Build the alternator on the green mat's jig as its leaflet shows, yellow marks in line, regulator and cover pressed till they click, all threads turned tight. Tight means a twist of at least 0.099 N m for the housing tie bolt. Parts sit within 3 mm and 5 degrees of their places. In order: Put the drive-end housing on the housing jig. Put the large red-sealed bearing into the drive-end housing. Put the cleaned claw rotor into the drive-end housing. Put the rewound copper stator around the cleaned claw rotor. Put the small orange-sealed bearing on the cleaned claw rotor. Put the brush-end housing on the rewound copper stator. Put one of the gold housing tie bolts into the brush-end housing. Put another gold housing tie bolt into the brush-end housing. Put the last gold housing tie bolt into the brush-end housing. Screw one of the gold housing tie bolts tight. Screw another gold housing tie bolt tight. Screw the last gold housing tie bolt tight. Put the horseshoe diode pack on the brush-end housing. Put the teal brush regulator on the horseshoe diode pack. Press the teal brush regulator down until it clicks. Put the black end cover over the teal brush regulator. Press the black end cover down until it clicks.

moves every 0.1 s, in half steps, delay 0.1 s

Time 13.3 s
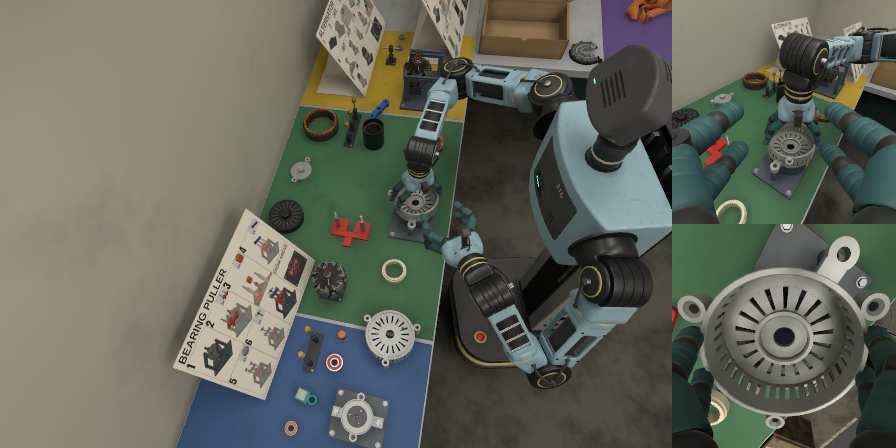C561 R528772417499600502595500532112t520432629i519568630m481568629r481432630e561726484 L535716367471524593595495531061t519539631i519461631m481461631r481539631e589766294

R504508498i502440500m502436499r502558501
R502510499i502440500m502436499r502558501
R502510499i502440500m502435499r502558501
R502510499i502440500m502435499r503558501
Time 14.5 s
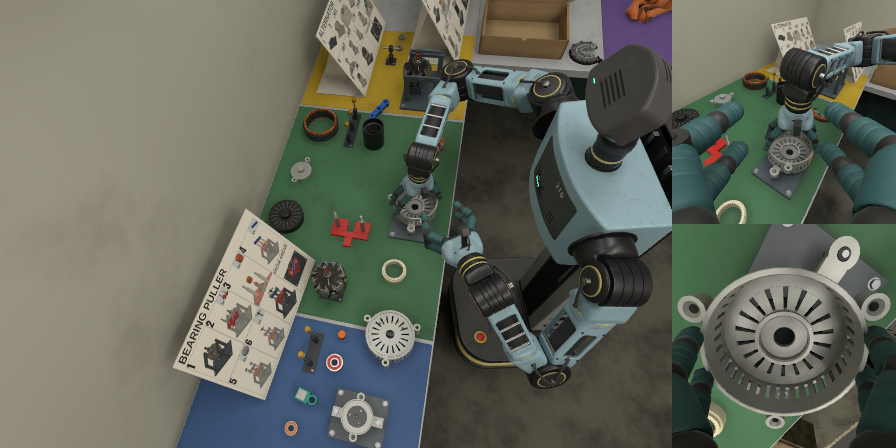C561 R528779417498600502595501532112t519432629i519568630m481568629r481432630e563729484 L535716367471524593595495531061t519539631i519461631m481461631r481539631e589766295

Ri503440500m503436499r503558501
R504496498i503440500m503435499r503558501
Ri503440501m503435500r503558502
Ri503440500m503435499r503558501
Ri503440501m503436500r503558502
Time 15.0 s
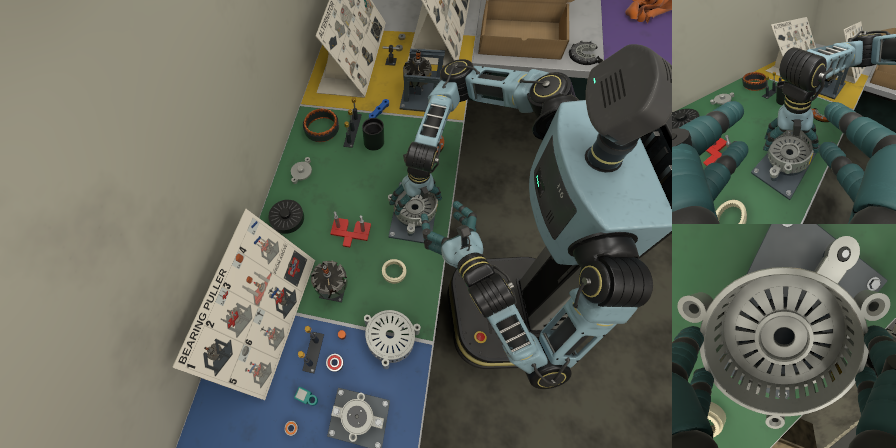C561 R527779417498600502595501532112t519432629i519568630m481568629r481432630e563729484 L535716367471524593595495531061t519539631i519461631m481461631r481539631e589766295

Ri503440501m503436500r503557502
Ri503440500m503435499r503557501
R503500496t498525506i502463506m502460506r502535506
Rt500504501i500494502m500494502r500506502
Rt500498500i500502500m500502499r500498499
Rt500497499i500503499m500504498r500497498
R504498498501500502500t499492495i500508495m500507495r500492495
Rt499489493i500511493m500512492r500487492
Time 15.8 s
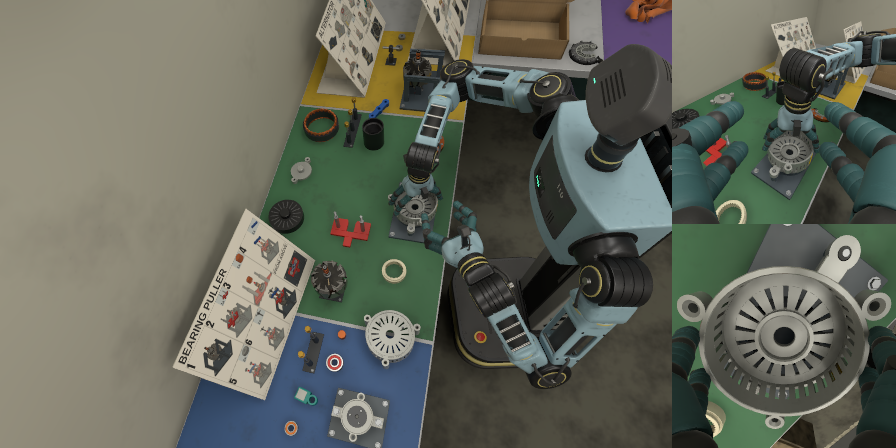C561 R528779417498600502595501532112t520429628i519571629m481571628r481429628e562729484 L535716367471524593595495531061t519539631i519461631m481461631r481539631e589766295

R503496501t499493495i500507495m500507495r500492495
Rt500498499i500503498m500502499r500499499
Rt500502501i500499500r500502501
hold
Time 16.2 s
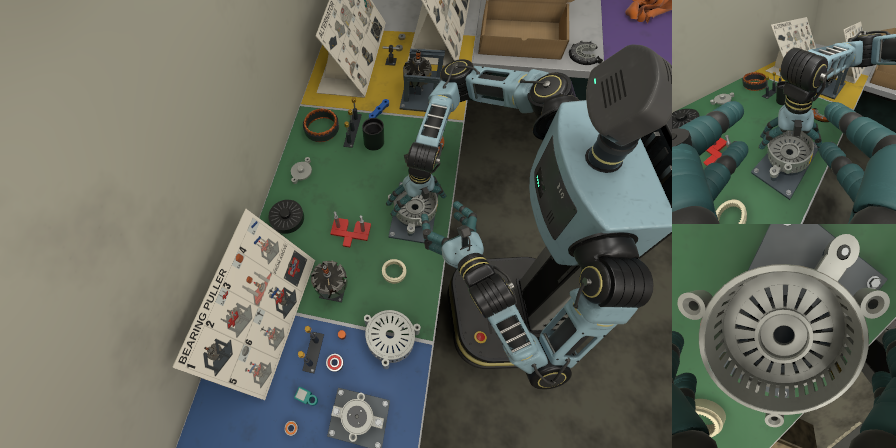C561 R528778417498600502595502532112t519420622i519579623m481580622r481420622e563729484 L535716367471524593595495531061t519539631i519461631m481461631r481539631e589766294

Rm500499501
hold
R500498500t500498499i500502499m500501499r500498499 L501500497
R498478505503492501500 L480520481495492498500
R493454512508482503500 L452544459489480496500
R486442522513468505500m500501499 L431564438485472496500
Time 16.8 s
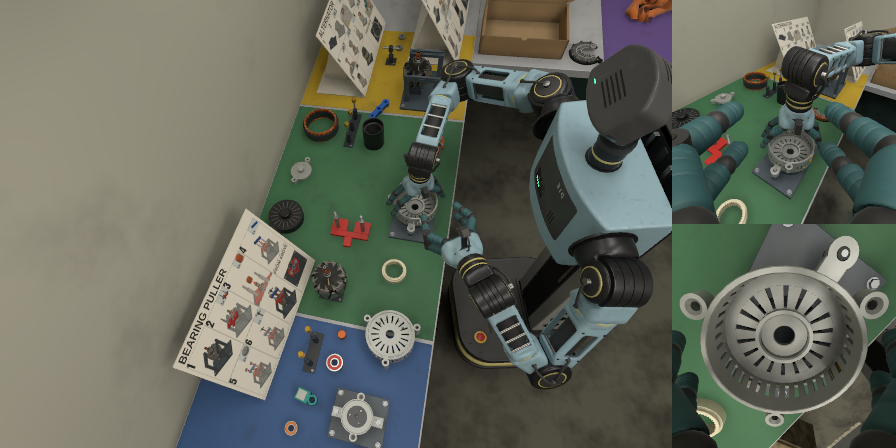C561 R527777417497600503594502533112t519421623i519579623m481579623r481421623e562728484 L534717366470525592594495532061t519539631i519461631m481461631r481539631e590766294

R481444531517456508500 L423572430482468495500
R476452538519448511500 L419574428481466493500e524498484
R476456542519444513500 L417576428483466492500e517498490
R475460545520442515500 L418576430482466491500e509498491
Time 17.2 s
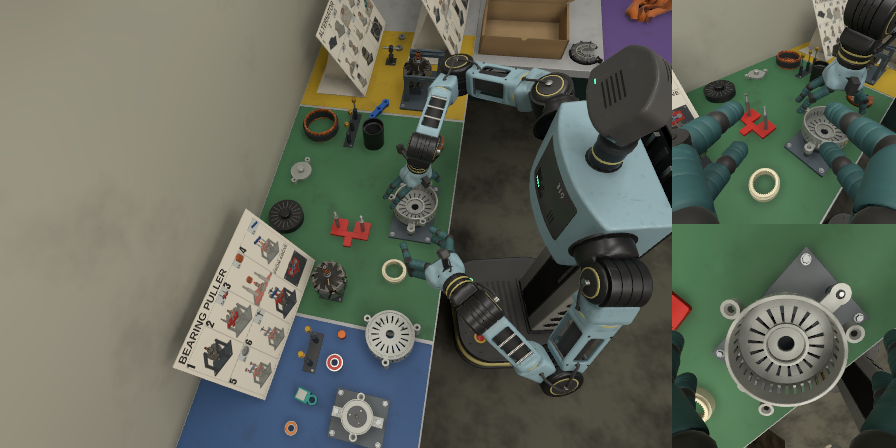C561 R524768422492599510584502554112t519420623i519580623m481580622r481420622e561723485 L521729355456534583587496549061t519539631i519461631m481461631r481539631e595765290

R475460545519442517500 L418576430482464491500e502496490
R475460545517442518500 L417574428482464491500e496494491
R475460545516442519500 L417574428484464490500e488494494
R475460545515442522500 L417574428483466488500e484494499
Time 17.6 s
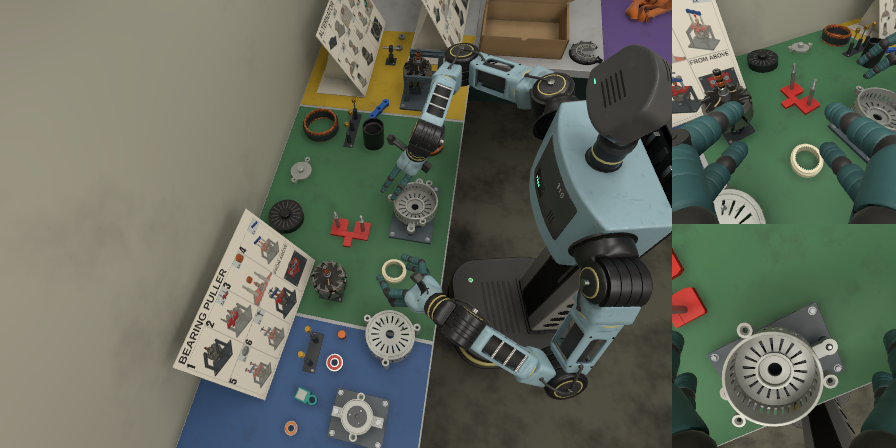C561 R519761430478596515560501580112t519420623i519580623m481580622r481420622e564718490 L506743342443544569576496565061t519539631i519461631m481461631r481539631e596765289

R475460545511440524500 L417576428483466488500e477494502
R476460547509440524500 L417574428485466487500e471494505
R474458548507442525500 L418574430487464486500
R475458550505442524500 L417574431487464486500
